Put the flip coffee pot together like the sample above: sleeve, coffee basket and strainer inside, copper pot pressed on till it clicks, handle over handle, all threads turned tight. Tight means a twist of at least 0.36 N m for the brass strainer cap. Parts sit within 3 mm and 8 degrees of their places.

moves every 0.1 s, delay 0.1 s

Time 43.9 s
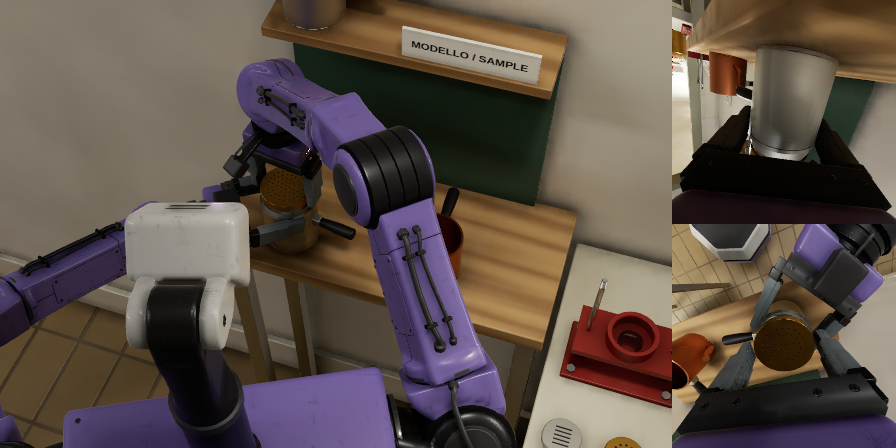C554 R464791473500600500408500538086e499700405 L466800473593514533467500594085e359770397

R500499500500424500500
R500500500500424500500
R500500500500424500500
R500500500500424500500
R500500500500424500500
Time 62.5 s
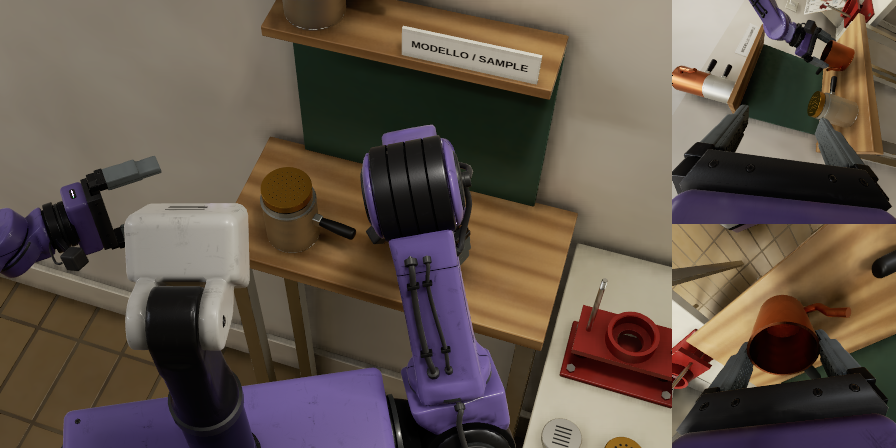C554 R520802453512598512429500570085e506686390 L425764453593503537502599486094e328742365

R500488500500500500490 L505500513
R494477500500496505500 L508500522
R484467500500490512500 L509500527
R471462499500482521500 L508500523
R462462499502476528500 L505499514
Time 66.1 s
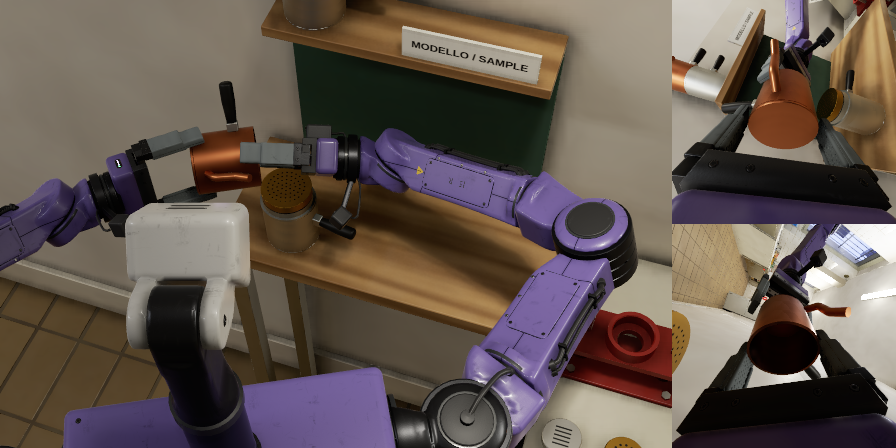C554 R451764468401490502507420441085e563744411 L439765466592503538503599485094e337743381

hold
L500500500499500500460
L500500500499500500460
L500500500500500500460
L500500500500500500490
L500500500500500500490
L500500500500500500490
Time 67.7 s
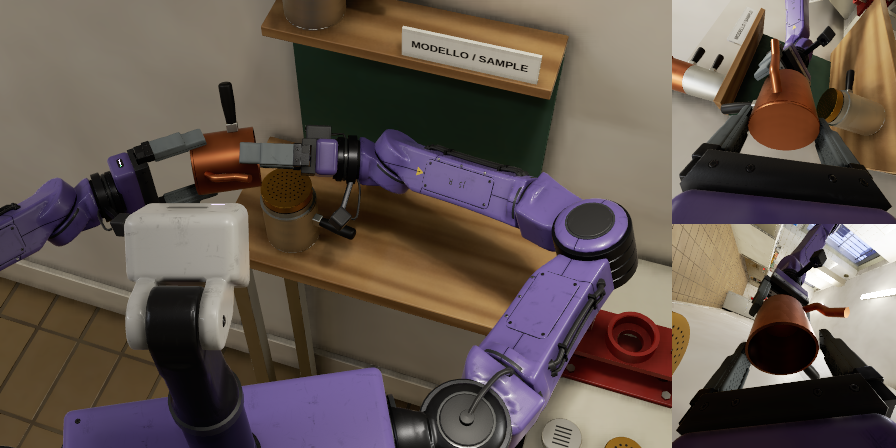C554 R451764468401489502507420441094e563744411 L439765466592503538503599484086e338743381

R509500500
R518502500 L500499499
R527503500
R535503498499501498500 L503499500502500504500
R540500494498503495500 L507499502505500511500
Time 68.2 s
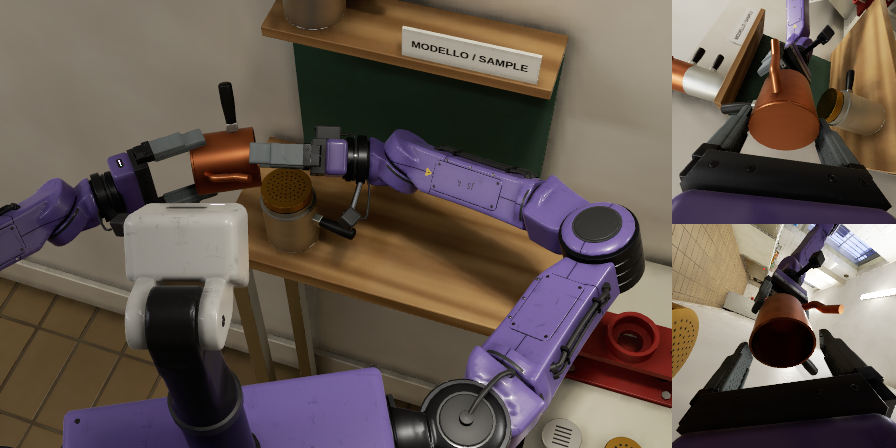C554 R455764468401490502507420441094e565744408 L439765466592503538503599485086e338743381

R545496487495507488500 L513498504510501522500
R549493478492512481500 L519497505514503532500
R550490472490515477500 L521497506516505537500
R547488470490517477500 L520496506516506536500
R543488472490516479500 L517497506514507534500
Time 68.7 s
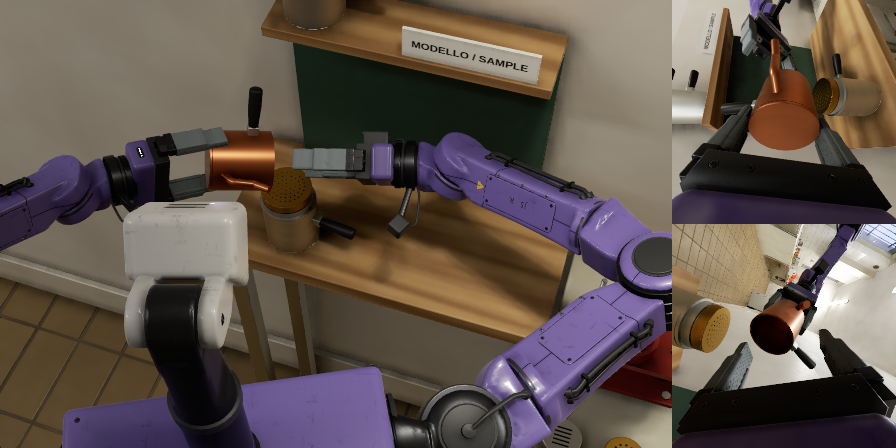C554 R474763461401508513486416448094e580738391 L445765467589525537473596500086e344728385

R536489475491515482500 L516497506514510534500
R532490479492514484500 L517497507514513537500
R524493486495511488500 L519497507513516540500
R515497493497507492500 L520497507512519542500
L520499507510522542500
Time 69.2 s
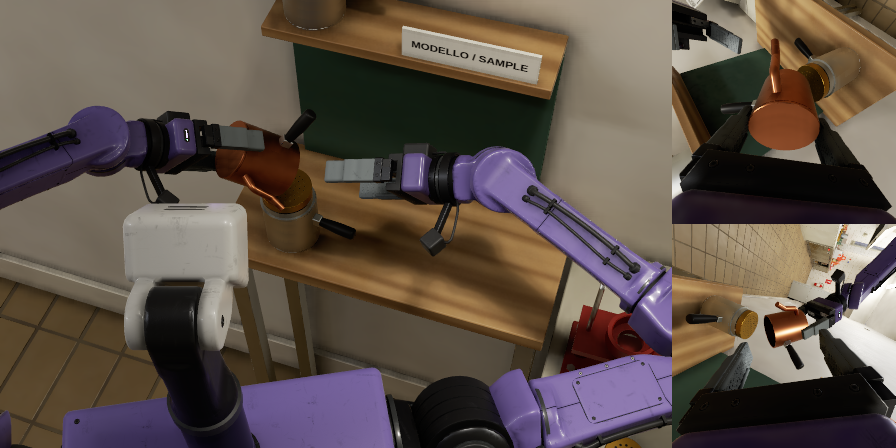C554 R488759450411534530456417466094e589749368 L452764470574559534433569527086e365703387

R502500500 L519501507508525540500
L519505506505527539500
L519509506503528538500
L518512504501526533500
L516514503500523527500
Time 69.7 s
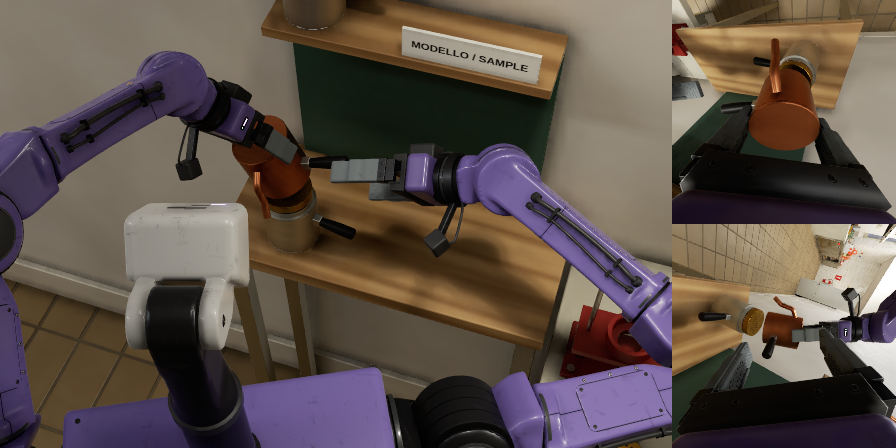C554 R490759450413538532452418468094e589751367 L460765472540589523423519561086e395697390

L510511502499516518500
hold
hold
hold
hold
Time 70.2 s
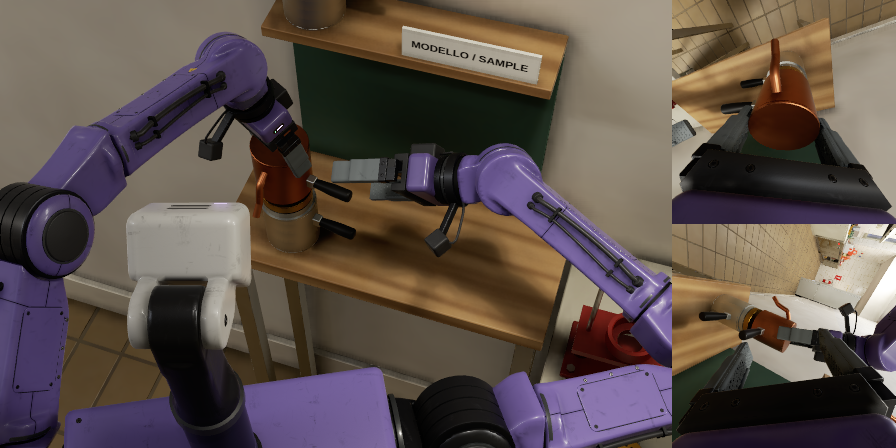C554 R490759450413538532452418468094e589751367 L465769473520597517436500577086e408703394

hold
L501500500
hold
hold
hold
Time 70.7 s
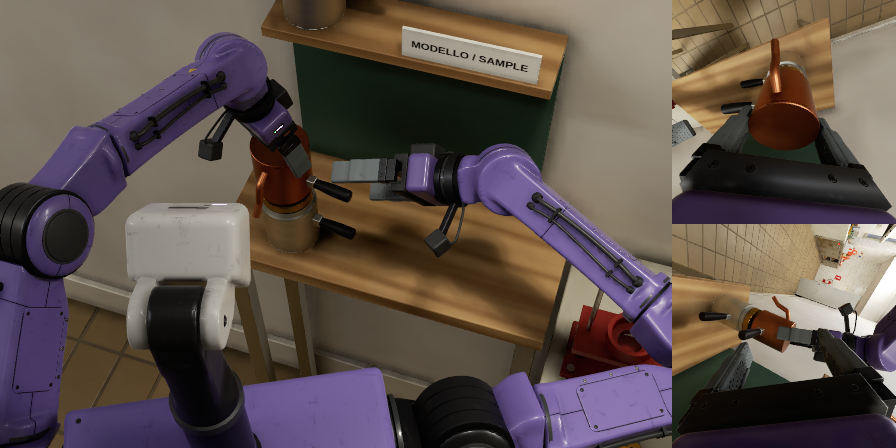C554 R490759450413538532452418468094e589751367 L465769473520597517436500577086e409703394

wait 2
L500501500500499500500
L500503500499498500500
L500505500
L500506500500498500500
L500506500500499500500
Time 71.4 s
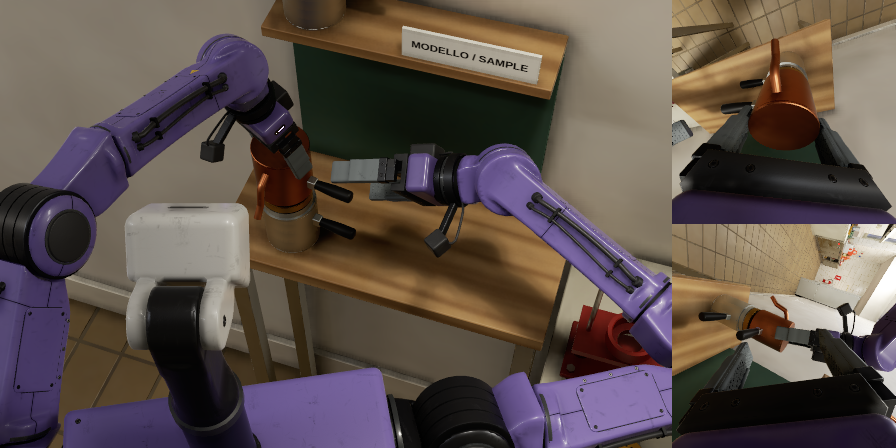C554 R490759450413538532452418468094e589751367 L465770473520597516434501575086e409703394

L500506499
L500506499
L500507499
L500507500
L500506500
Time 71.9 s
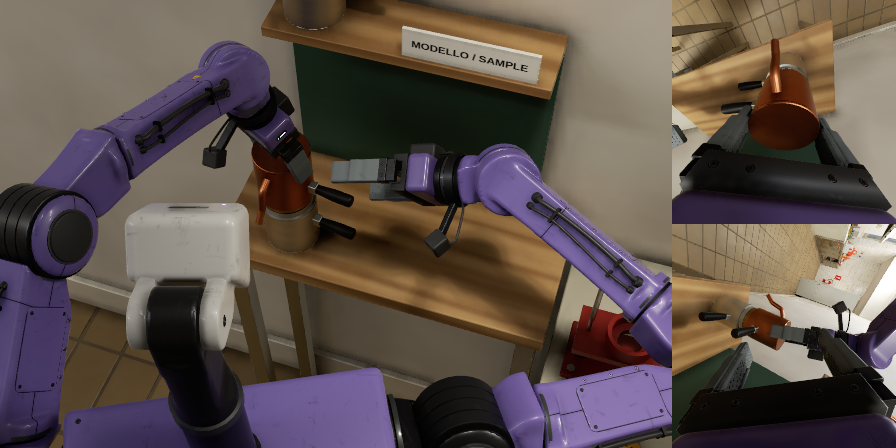C554 R490759450413538532452418468094e589751367 L465773473519597516434501575086e409704395

L500506500
L500506499
L500506499
L500506499
L500506500
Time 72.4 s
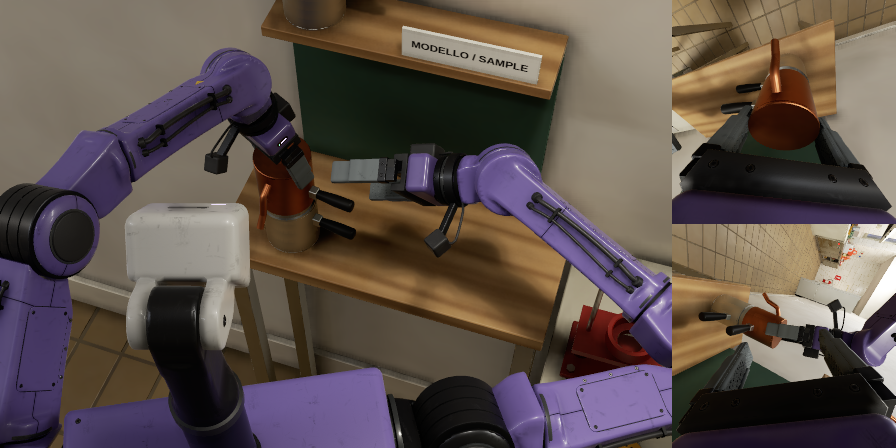C554 R490759450413538532452418468094e589751367 L465776473519597516434501575086e409705395

L499506500
L499504500
hold
hold
L500500499
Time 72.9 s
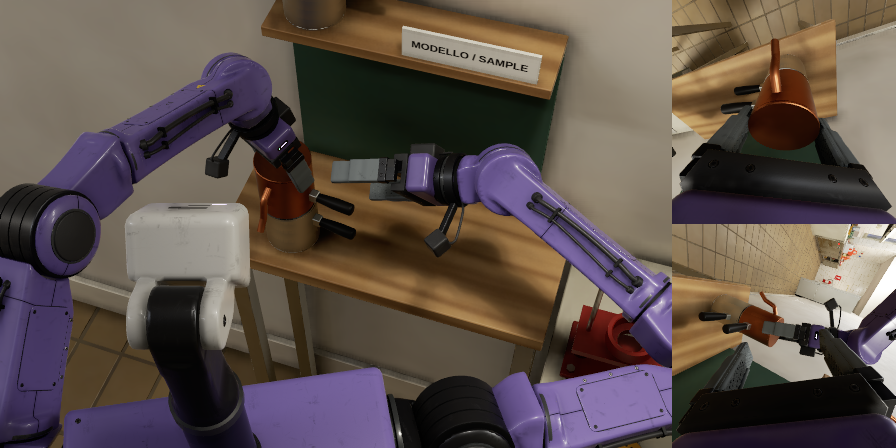C554 R490759450413538532452418468094e589751367 L465778473520597516434501575086e409705396

hold
hold
hold
L500501499
L500503499
L500505499
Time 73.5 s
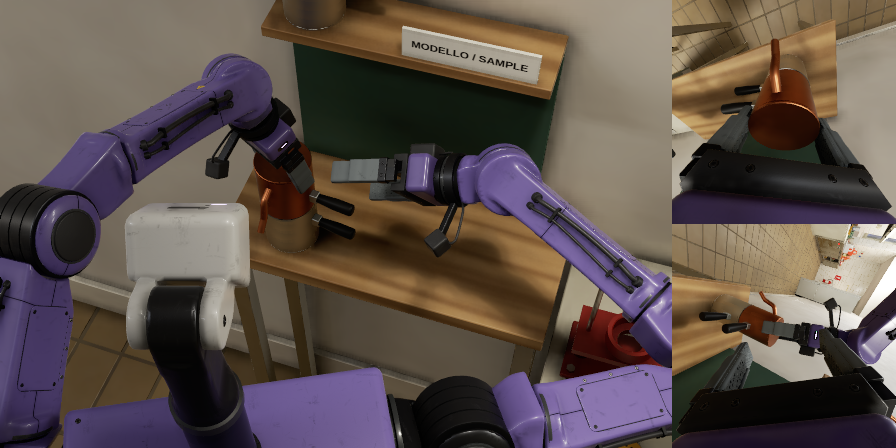C554 R490759450413538532452418468094e589751367 L465779473519597517434500575086e409705396

L500506500
L500508500
L500510500
L500512500
L500514500
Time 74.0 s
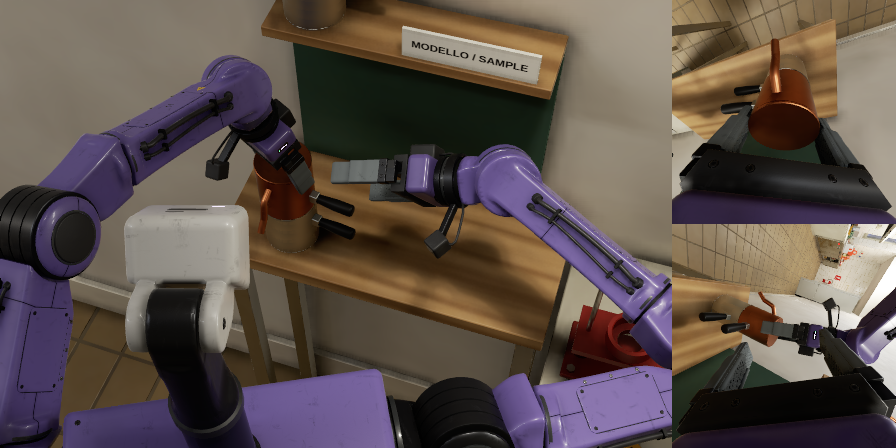C554 R490758449413538532452418468094e589751367 L465779473520597517434500575086e410706396

L500516500
L500516500
L500501502499500500500
L500501501
hold
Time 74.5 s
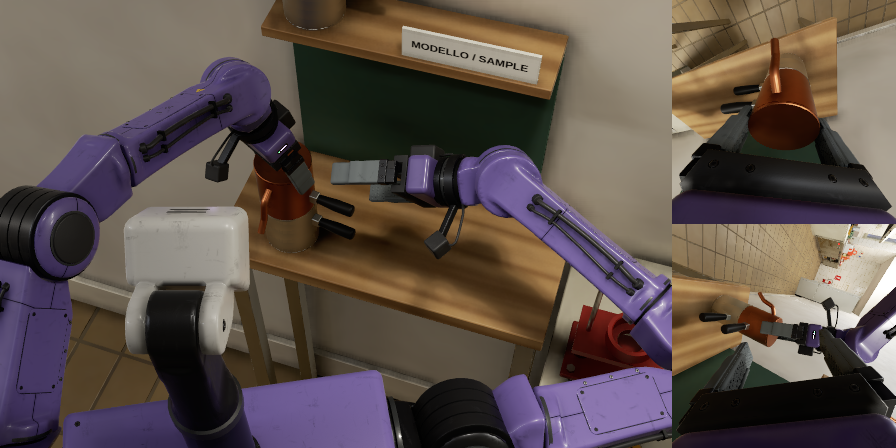C554 R490759449413538532452418468094e589751367 L465779473520596518434500575086e409705396

hold
hold
hold
hold
L500501499499500501510
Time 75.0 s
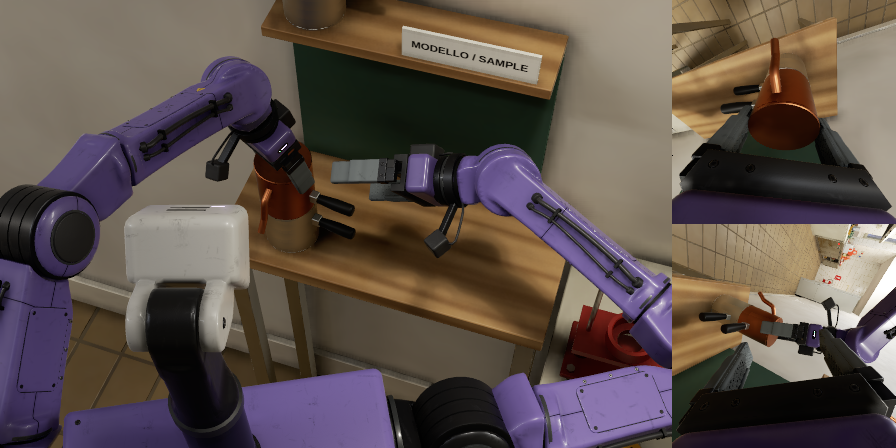C554 R490758450413538532452418468094e589751367 L465779473520596518434500575086e409705396

hold
hold
L499494499
L498487498
L497478498
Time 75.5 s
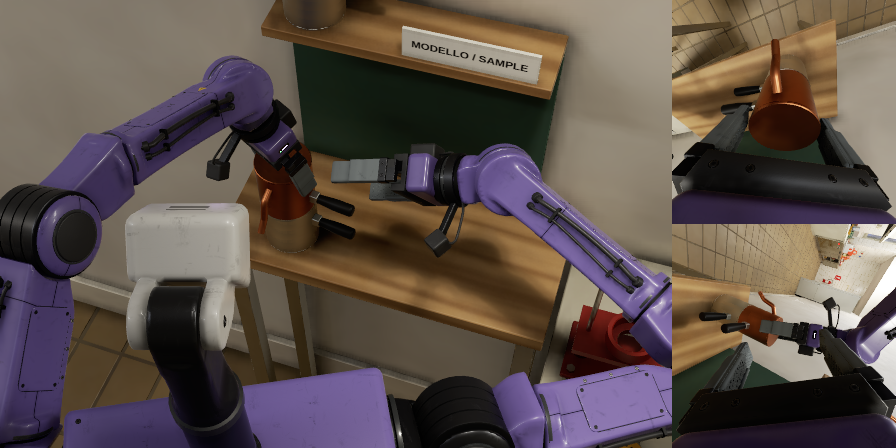C554 R490759450413538532452418468094e589751367 L465779473519597517434500575094e410705396

L497471496
L496466494
L495466488
L491475473
L488486456
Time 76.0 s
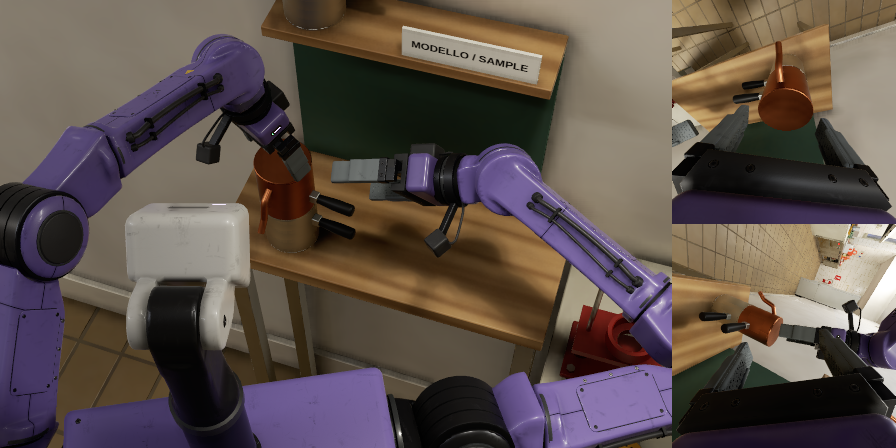C554 R490759450413538532452418468094e589751367 L463767471519597517434500575094e408701392

L487495449
L489499453
L492500468
hold
hold
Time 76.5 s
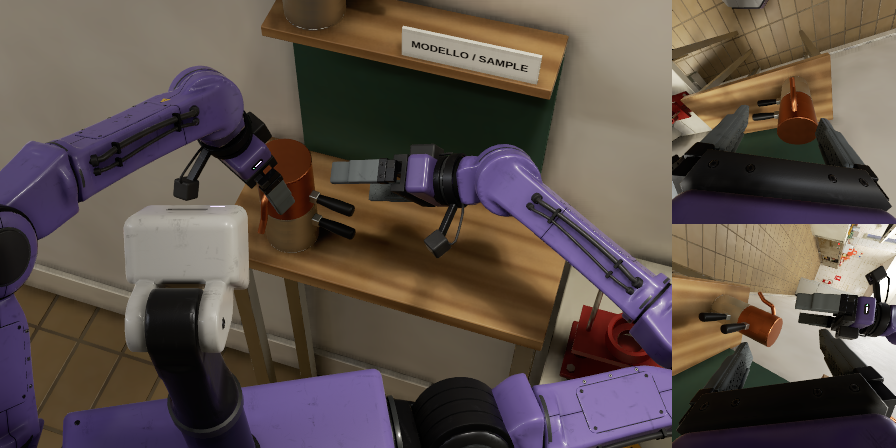C554 R490758449413538532452418468094e589751367 L458764454519596518433500575094e400688380

hold
hold
hold
hold
hold
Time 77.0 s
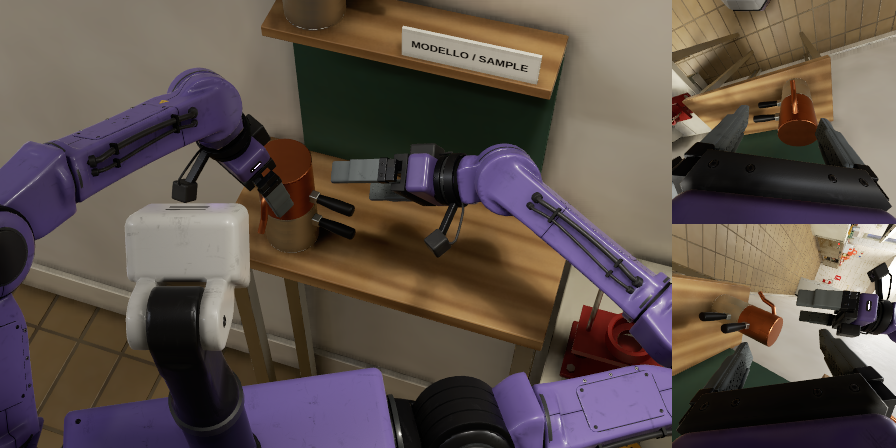C554 R490759450413538532452418468094e589751367 L458765453519597517434500575094e400688379

hold
hold
hold
hold
hold
hold
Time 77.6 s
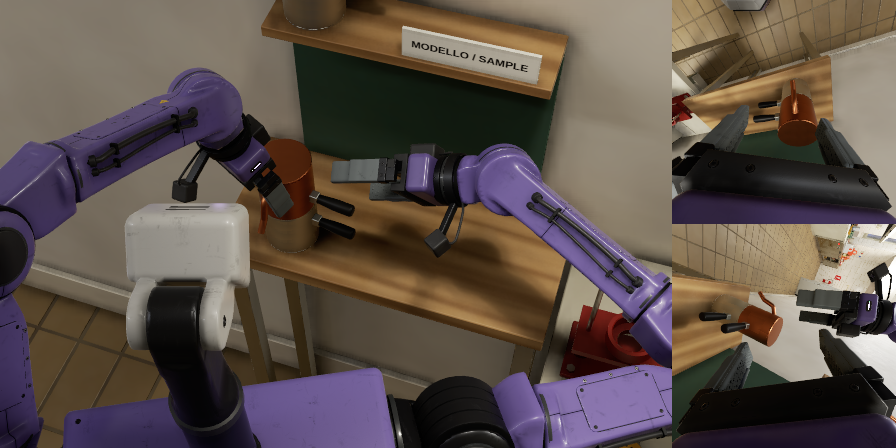C554 R490759450413538532452418468094e589751367 L458765453519597517434500575094e400688379

hold
hold
hold
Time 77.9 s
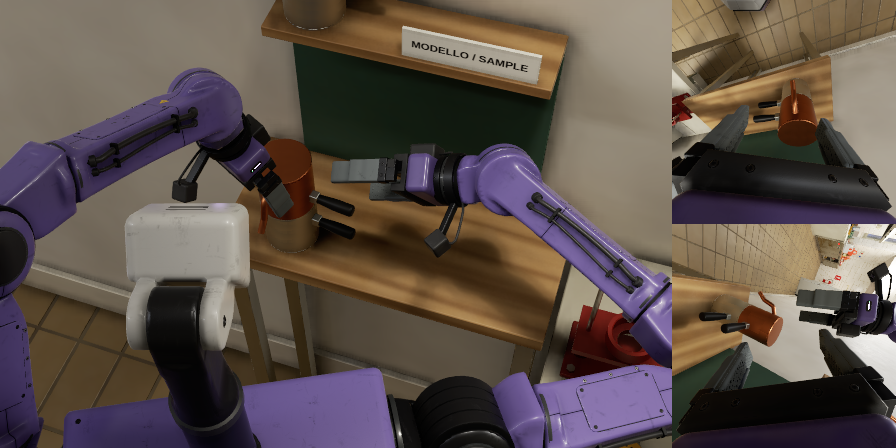C554 R490759450413538532452418468094e589751367 L458765453519597517434500575094e400688379

hold
L500500500
done
